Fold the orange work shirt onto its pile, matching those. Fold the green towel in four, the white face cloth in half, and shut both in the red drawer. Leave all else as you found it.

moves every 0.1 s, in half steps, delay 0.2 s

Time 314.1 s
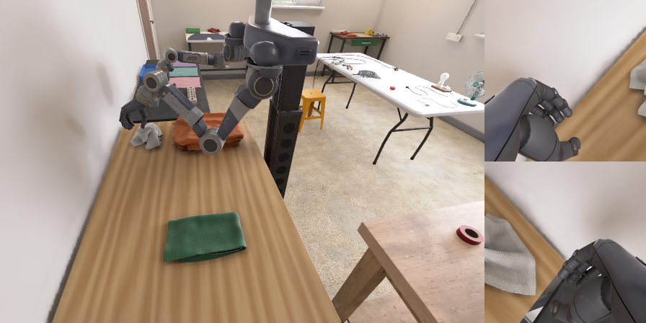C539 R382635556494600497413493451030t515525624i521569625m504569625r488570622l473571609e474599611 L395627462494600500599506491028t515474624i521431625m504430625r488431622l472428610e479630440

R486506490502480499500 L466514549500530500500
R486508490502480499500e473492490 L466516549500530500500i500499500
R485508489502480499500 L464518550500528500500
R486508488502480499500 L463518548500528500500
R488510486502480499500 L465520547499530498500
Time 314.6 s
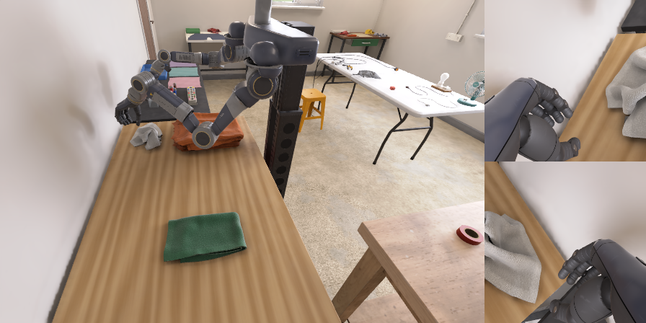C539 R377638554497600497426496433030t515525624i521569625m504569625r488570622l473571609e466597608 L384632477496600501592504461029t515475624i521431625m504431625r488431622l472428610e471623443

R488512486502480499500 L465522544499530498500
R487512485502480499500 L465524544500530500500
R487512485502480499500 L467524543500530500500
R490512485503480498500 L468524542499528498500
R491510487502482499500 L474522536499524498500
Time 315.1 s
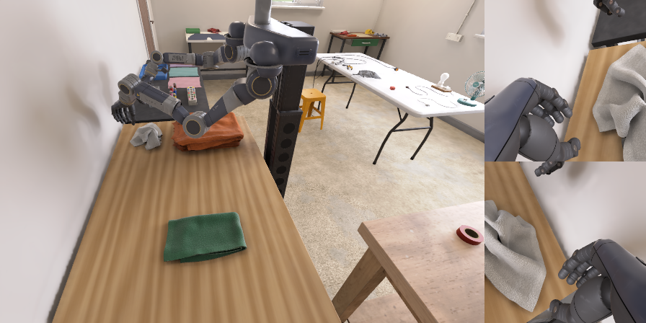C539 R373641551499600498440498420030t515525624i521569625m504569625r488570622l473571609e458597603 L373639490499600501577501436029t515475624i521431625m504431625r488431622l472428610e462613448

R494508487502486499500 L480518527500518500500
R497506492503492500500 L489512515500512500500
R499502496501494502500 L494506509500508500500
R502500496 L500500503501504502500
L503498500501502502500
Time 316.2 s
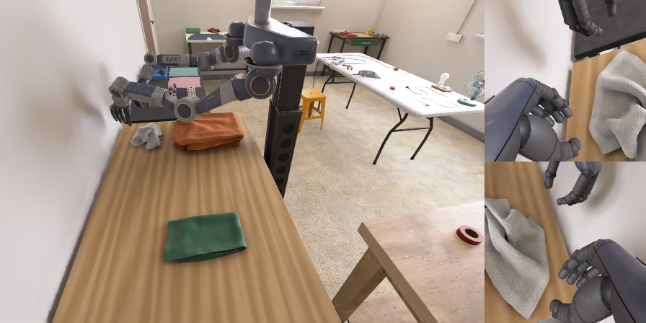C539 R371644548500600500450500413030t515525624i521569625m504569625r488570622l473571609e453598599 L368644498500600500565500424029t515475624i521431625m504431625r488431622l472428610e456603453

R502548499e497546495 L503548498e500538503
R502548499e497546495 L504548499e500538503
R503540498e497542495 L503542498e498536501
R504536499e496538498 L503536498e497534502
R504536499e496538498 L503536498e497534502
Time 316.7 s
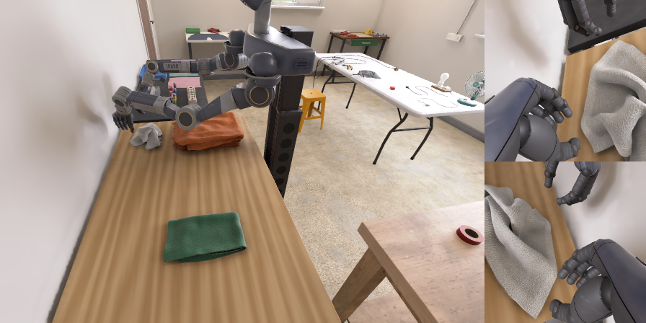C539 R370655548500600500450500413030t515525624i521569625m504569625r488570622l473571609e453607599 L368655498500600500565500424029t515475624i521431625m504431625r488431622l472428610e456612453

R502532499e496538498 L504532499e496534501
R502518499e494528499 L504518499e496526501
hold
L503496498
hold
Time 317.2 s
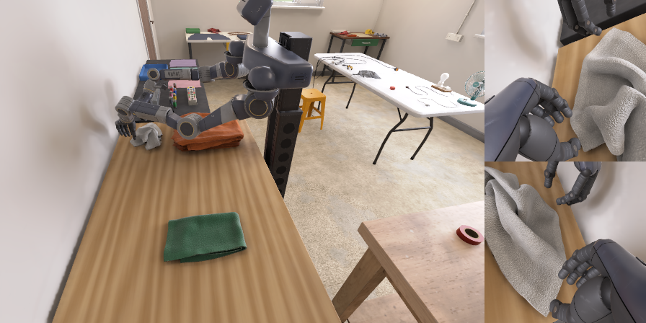C539 R371664548500600500450500413030t515525624i521569625m504569625r488570622l473571609e453617600 L368664498500600500565500424029t515475624i521431625m504431625r488431622l472428610e456622453

hold
hold
R503514498 L503514500
R503526498502500499500 L503526500
R503530498 L504530502
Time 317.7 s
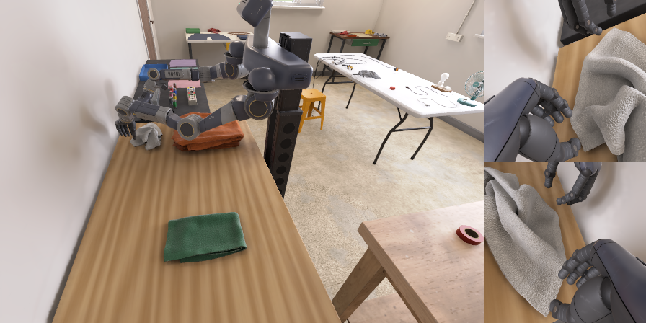C539 R371664548500600500450500413030t515525624i521569625m504569625r488570622l473571609e454617599 L367664498500600500565500424029t515475624i521431625m504431625r488431622l472428610e456622453

R502528496 L504528502
R505522497 L504524499
R505516497 L504518499
R503514498 L504514499
R502514499 L504514499
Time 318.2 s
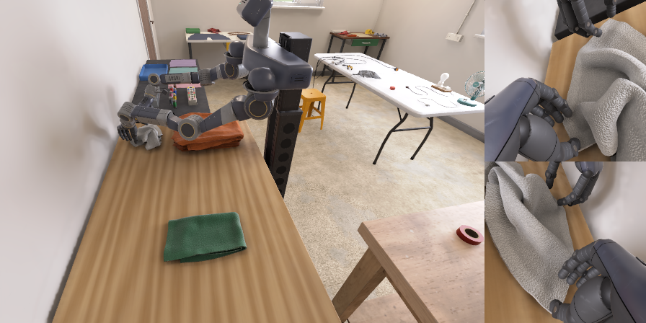C539 R371671548500600500450501413030t515525624i521569625m504569625r488570622l473571609e454620598 L368671498500600500565500424029t515475624i521431625m504431625r488431622l472428610e457623454

R502512499 L503512498
R502510499 L503510498t500497500i500501500r500505500l500505500
L503508498t501492499i500504500m500502500
Lt501486497i500507498m500503499
Lt501489497m500503499r500502500l500502500
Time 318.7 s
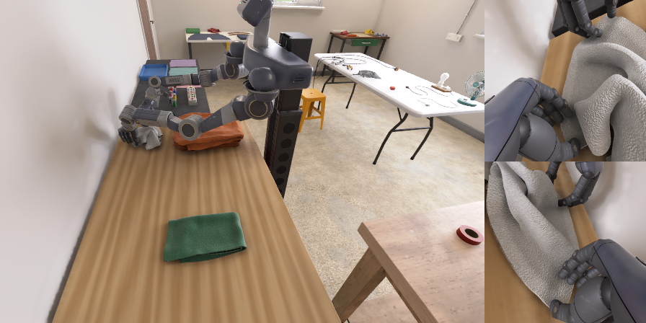C539 R371674548500600500450500413030t515524624i521569625m504569625r488570622l473571609e454622597 L368674498499600501565501424029t515475624i521431625m504431625r488432622l472429610e457623455

Ri501500500 Lt500496499i500503499m500502500r500502500l500503500
Rt500501500m500500501 Lt500503501i500500501r500502500
Rt500505500i500496500m500495500r500495500l500495500 Lt500501501i500500501m500501501
Lt500493499i500504500m500503500r500502500
Ri500496500m500495500r500495500l500495500 Lt501487496i499507498m500505499l501501500
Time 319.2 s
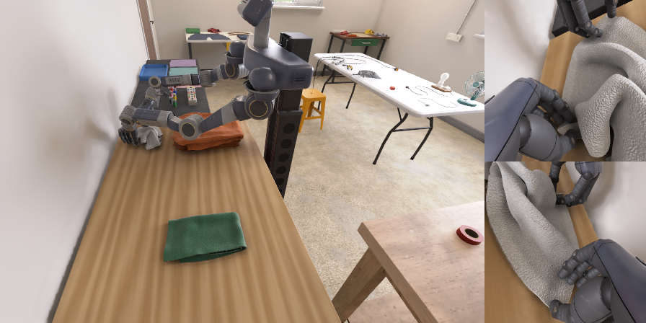C539 R371674548500600500450500413028t515525624i521568625m504568625r488569622l473570609e454622597 L367674499499600501565501424014t516465622i521438624m504434624r488437621l472436610e457623455

Rt500505500i500495500m500495500r500495500l500495500 Lt501487496i499508498m500505499r500503500l501502500
Rr500495500l500495500 Li500507498m500505499r500503500l500503500
Rt500505500i500495500m500495500r500495500l500494500 Lt501491497l500503500
Rt500505500i500495500m500495500r500495500l500494500 Li500508498m500503500r500502500l500503500
Rt500506500i500495500m500495500r500495500l500494500 Lt501491496m500503500r500502500
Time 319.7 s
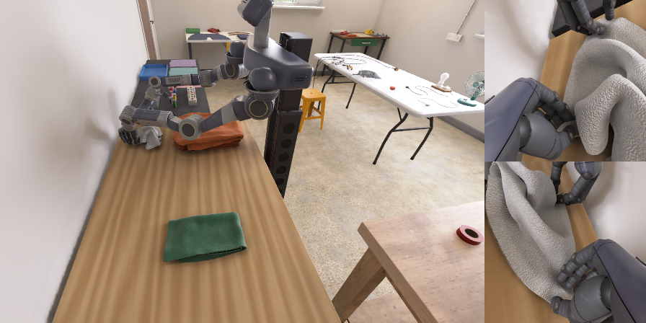C539 R371674548500600500450500413016t515530625i521562625m504561625r488560622l473561610e454622597 L367675499499600501565501424003t516458621i521441624m504440623r488441622l472439610e457623455

Rt500506500i500495500m500495500r500495500l500494500 Lt501490496i499509498l500502500
Rt500507499i500495500m500495500r500495500l500494500 Lm501504499r500502500
Rt500507499i500495500m500495500r500495500l500494500 Lt501489496i500509497l500502500
Rt500507500i500495500m500494500r500495500l500495500 Li500509497m500504499r500502500
Ri500497500m500494500r500494500 Lt501488495
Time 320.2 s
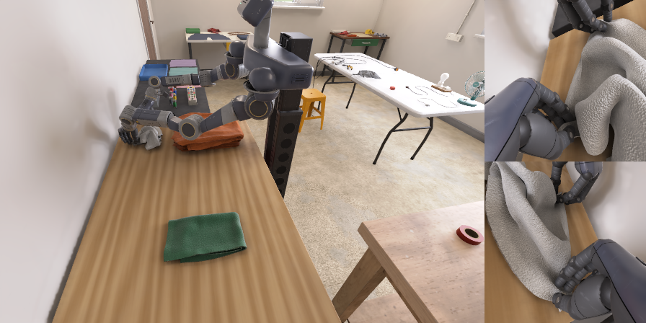C539 R371674548500600500450500413005t515535625i521555626m504555626r487553622l472553610e454622597 L367674499499600501565501424002t516458621i521442625m504441624r488443622l472442610e457623455

Rt500503499i500500499m500493499 Li499510497m500504499
Rt501513496i500494498m500495498 Ll500501500
Rt502521493i499489496m500494496
R504510502t503528489i499484494m501492495 Lt501487495m500505499r500501500
hold
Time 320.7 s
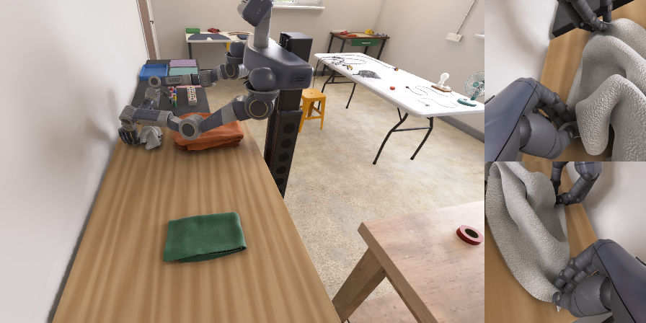C539 R371674547500600500450500413002t515536626i521553626m504553627r487547622l472549610e454622597 L367674499499600501565501424001t516458622i521442625m504441624r488445622l472443610e457623455

Li500510497l500501500
Ri497486495 Lt501486494i500511496r500501500
hold
Lm500505498
hold
hold
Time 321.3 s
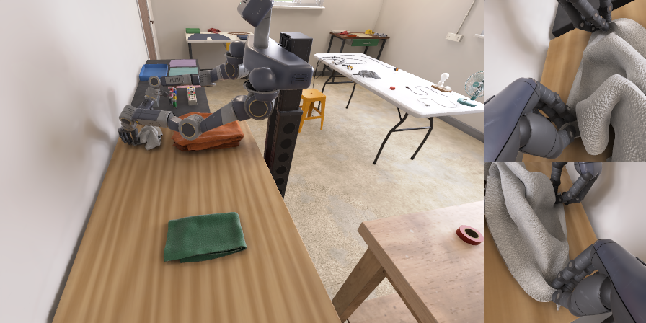C539 R371674547500600500450500413000t516537626i523552626m504553626r487547622l472549610e454622597 L367674499499600501565501424001t516458622i521442625m504442625r488447622l472445610e457623455

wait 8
R506506501 L505502497
R506500501 L505498497
R504494502 L505490497
R504486502 L505482497
R503478500e496486505 L505476497l500501500
R503474498e493484505 L506474498
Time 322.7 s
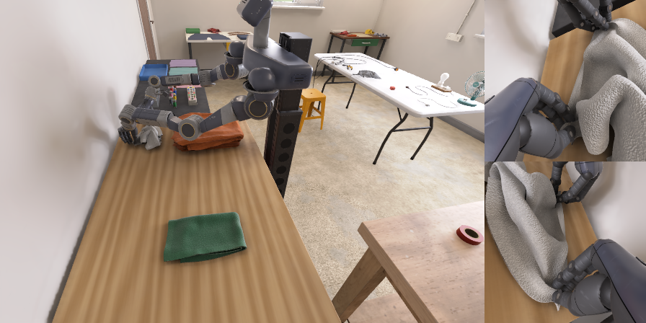C539 R371673548500600500450501413000t516537626i523552626m504553626r487547622l472549610e454622597 L368673498500600500565500424000t516458622i521442625m504444624r488447622l472445610e457624455

R503474498e495486503 L506476498
R503476498 L506476498
R503478500 L504476499i499511496
R503478500 L504478499r500501500
R502480499 L504480499
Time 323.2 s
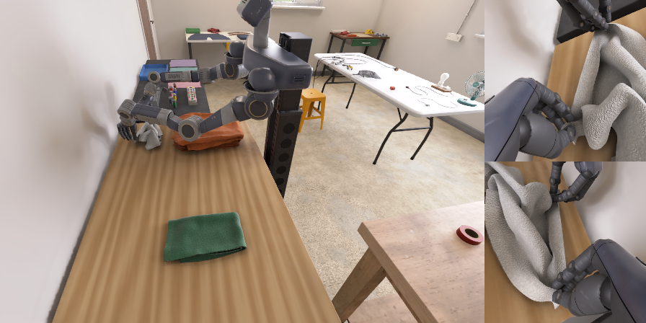C539 R371667548500600501450501413000t516537626i523552626m504553626r487547622l472549610e454618599 L368666498500600500565500424000t516458622i521442625m504444624r488447622l472446610e457624454

R502484499 L503484498
R502488499 L503488498
R502492499
L504496499
R503498498
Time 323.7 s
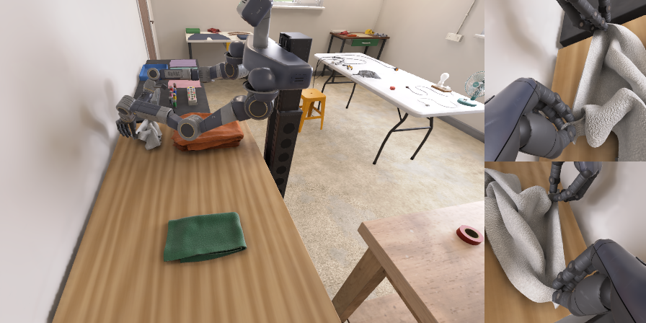C539 R371663548500600500450501413000t516537626i523552626m504553626r487547622l472549610e453616599 L368663498500600500565500424000t516458622i521442625m504444624r488448622l472446610e456623453

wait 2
L503498498
R502492499 L503494498
R502484499e496484498 L502484499e496476501
R503472498e498470497 L502472499e497464502
R504464499e498462497 L503462498e497456502
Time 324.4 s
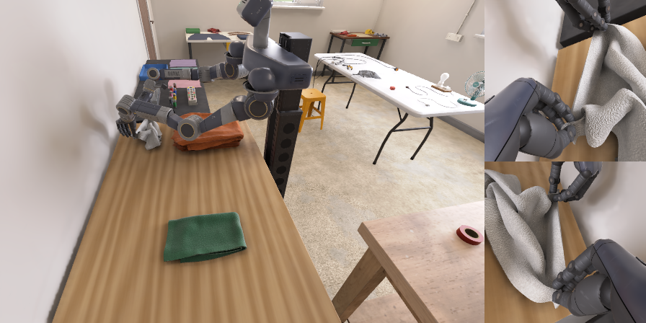C539 R371663548500600501450501413000t516537626i523552626m504553626r487547622l472549610e453616599 L368663498500600500565500424000t516458622i521442625m504444624r488448622l472446610e456623453

R504456499e498458497 L506456498e498454501
R502448499e496454498 L503448498e496448501
R502444499e494452499 L503444498e496448501
R502450499e496454498 L503450498e497450502
R502452499e496456498 L503452498e497450502
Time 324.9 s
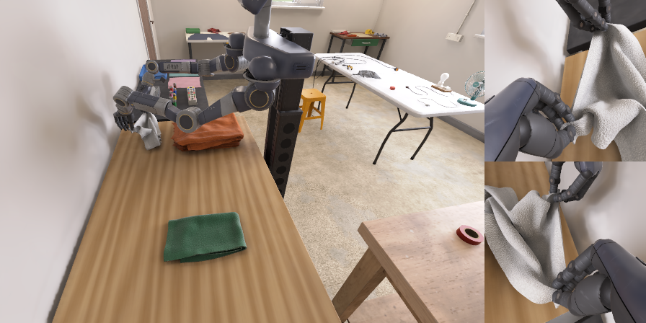C539 R371652548500600501450501413000t516537626i523552626m504553626r487547622l472549610e453606600 L368652499500600500565500424000t516458622i521442625m504444624r488448622l472446610e456612453

R502454499e496458498 L504456499e497452502
R504458499e498460497 L504458499e497454502
R504458499e498458497 L503458498e497452502
R503456498e496456498 L503456498e497450502
R502454499e496456498 L503454498e497452502
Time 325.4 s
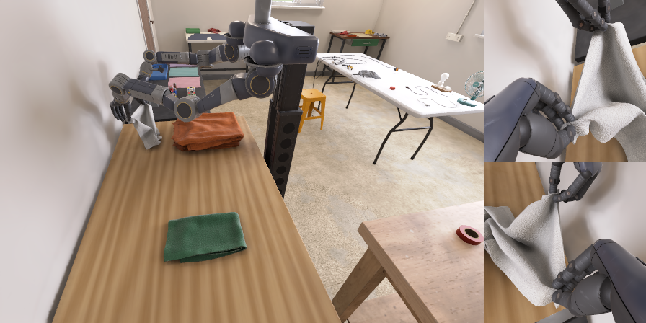C539 R371639548500600501450501413000t516537626i523552626m504553626r487547622l472549610e453594600 L368639499500600500565500424000t516458622i521442625m504444624r488448622l472446610e456600453

R502454499e496458498 L504454499e497454502
R502458499e498460497 L504458499e497454502
R503460498e498460497 L503460498e498452501
R503456498e498458497 L505458497e497452502
R504454499e496456498 L505454497e497452502
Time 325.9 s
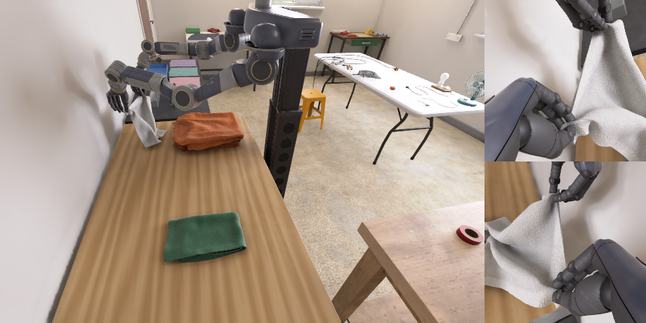C539 R371627548500600500450501413000t516537626i523552626m504552626r487547622l472549610e453580600 L368627499500600500565500424000t516458622i521442625m504444624r488448622l472446610e456586453

R504456499e496456498 L504454499e497452502
R503456498e496458498 L504456499e497452502
R502456499e495458496 L503456498e497452502
R502458499e495460496 L503458498e497452502
R503464498e498462497 L505464497e498454501
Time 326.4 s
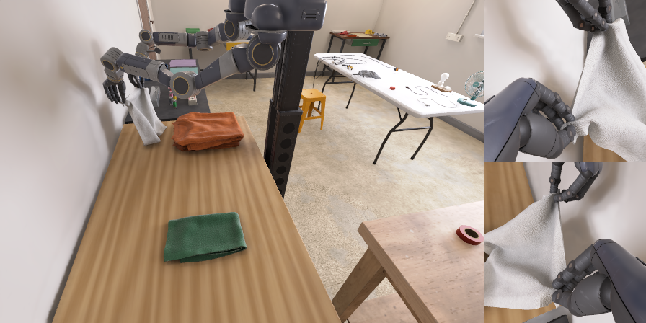C539 R371615548500600500450501413000t516537626i523552626m504552626r487547622l472549610e453568600 L368615499500600500565500424000t516458622i521442625m504444624r488448622l472446610e456575453

R503472498e498468497 L505474497e500460503
R504484499e498480497 L503484498e497474502
L504494499
hold
hold
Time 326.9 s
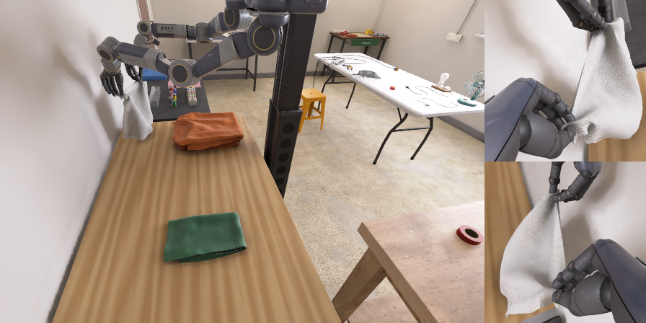C539 R371608548500600501450501413000t516537626i523552626m504552626r487547622l472549610e453561600 L368608499500600500565500424000t516458622i521442625m504444624r488448622l472446610e456568453

hold
R503496498
hold
hold
R502486499500498500500 L505486497
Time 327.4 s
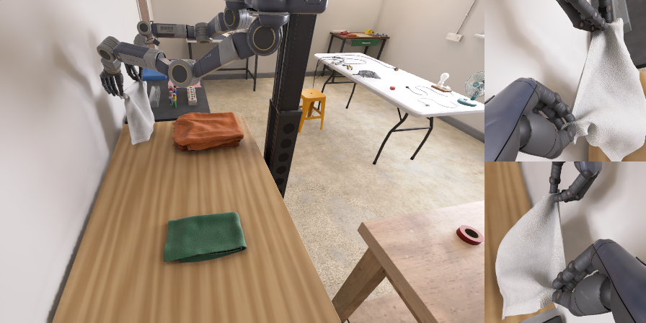C539 R371608548500600500450501413000t516537626i523552626m504552626r487547622l472549610e453561600 L368608499500600500565500424000t516458622i521442625m504444624r488448622l472446610e456568453

R502472496500496500500 L507472495500502500500
R503456490500494500500 L510456490498504501500
R505446482500490500500 L516446484500506500500
R507442475498488501500 L520444476500506500500
R508446470500486500500 L523446469500506500500
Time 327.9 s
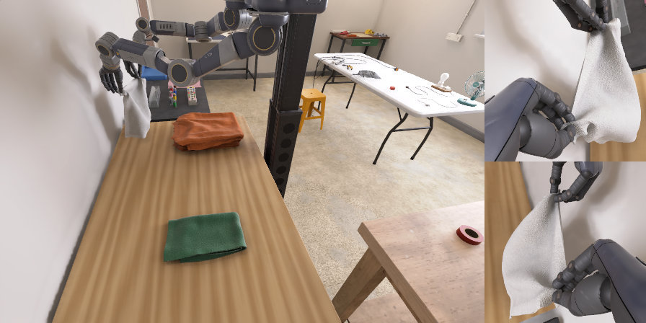C539 R371603547500600500452501412000t516537626i523552626m504552626r487547622l472549610e452559600 L369603498500600500564500423000t516458622i521442625m504444624r488448622l472446610e456568452

R511454463500486500500e478470489 L527454462499506498500
R513462456500488500500 L528462456499506498500
R516470450500488500500 L528472453500506500500
R516476447500490500500 L530476449500506500500
R517480444500490500500 L530478445
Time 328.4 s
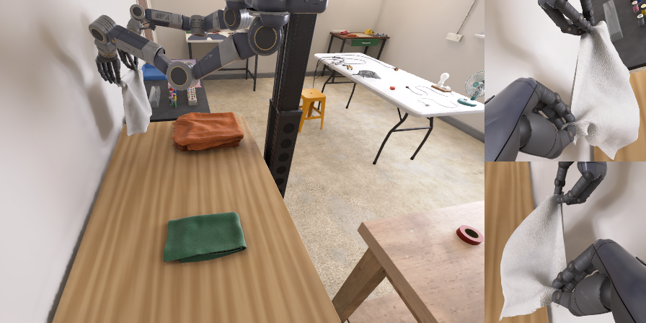C539 R372590539500600500463500407000t516537626i523552626m504552626r487547622l472549610e447552598 L374590489500600499560500420000t516458622i521442625m504444624r488448622l472446610e456568447

R519482443500490500500 L530482445502504499500
R519484443500492500500e481490479 L528486446502506499500
R517484441500492500500t501527489e479486478 L528486446
R517488441500490500500 L530488445499504498500
R517492441500490500500 L530490445499504498500
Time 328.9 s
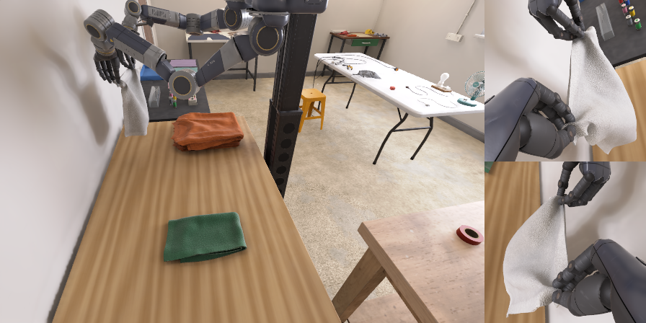C539 R377585522500600500473500404000t516537626i523552626m504552626r487547622l472549610e441549592 L382585474499600500556500417000t516458622i521442625m504444624r488448622l472446610e459574438

R519492443498492501500 L530494445500504500500
R520494442498492501500 L529494443
R520494442500492500500e481494469 L529494443500502500500
R520494442500492500500e479490466 L530496445
R520496442500492500500e480494465 L529496443499502498500
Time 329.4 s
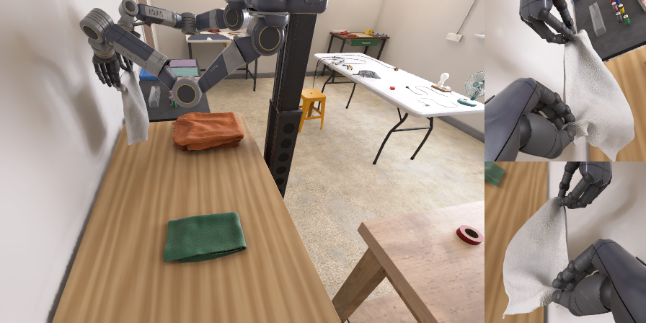C539 R381583506500600500481500402000t516537626i523552626m504552626r487547622l472549610e436549584 L389583459499600500553500415000t516458622i521442625m504444624r488448622l472446610e463577431

R520498445500490500500e480494465 L527496444499504498500
R515496452500492500500 L524498454
R512496462498494501500 L521498463
R512498475 L514496475
R508498484500498500500 L511498485
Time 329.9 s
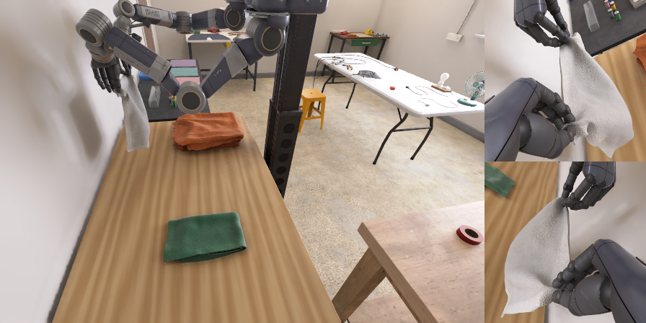C539 R385582492500600500489500401000t516537626i523552626m504552626r487547622l472549610e432547577 L396582445500600499552500414000t516458622i521442625m504444624r488448622l472446610e466579425

R505498494 L507498493500502500500
hold
hold
hold
hold
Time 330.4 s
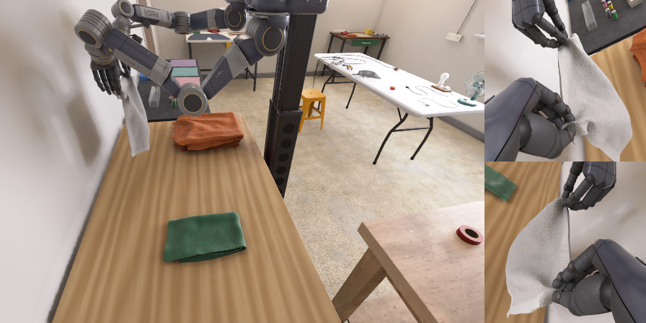C539 R386582489500600500491500400000t516537626i523552626m504552626r487547622l472549610e431547575 L397582441500600500551500414000t516458622i521442625m504444624r488448622l472446610e466579424

hold
L504498502
hold
L504500502
hold
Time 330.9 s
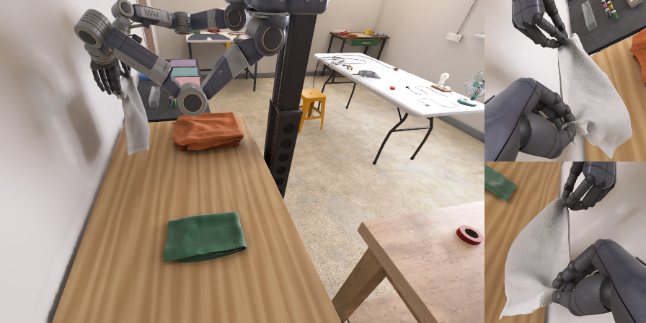C539 R386582489500600500491500400000t516537626i523552626m504552626r487547622l472549610e431547575 L397582442500600499551500414000t516458622i521442625m504444624r488448622l472446610e466579424

hold
hold
hold
L503498500
hold
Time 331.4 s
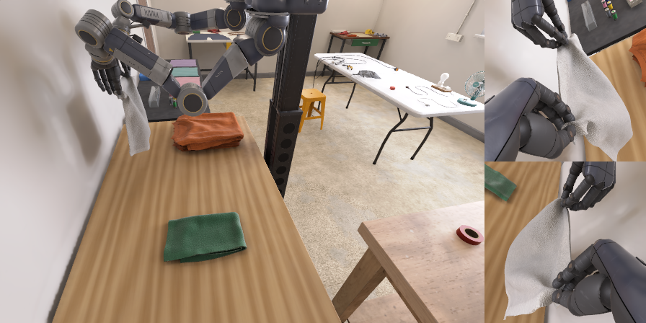C539 R386582489500600500491500400000t516537626i523552626m504552626r487547622l472549610e431547575 L397582442500600499551499414000t516458622i521442625m504444624r488448622l472446610e466579424

hold
hold
hold
hold
hold
